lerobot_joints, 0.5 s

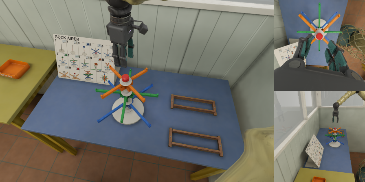R joints 134 34 46 109 -59 -66 152, 694 -143 1168, 0 0 -100, -99 13 0, 50. Torso joints 735. Camera 273 -302 1552, 58 14 -80, 25 -97 1
{"j1.pos": 134.0, "j2.pos": 33.7, "j3.pos": 45.8, "j4.pos": 109.2, "j5.pos": -59.0, "j6.pos": -66.3, "j7.pos": 152.1, "grip.pos": 45, "t1.pos": 735.4}

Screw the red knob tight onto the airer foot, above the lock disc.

{"done": true}
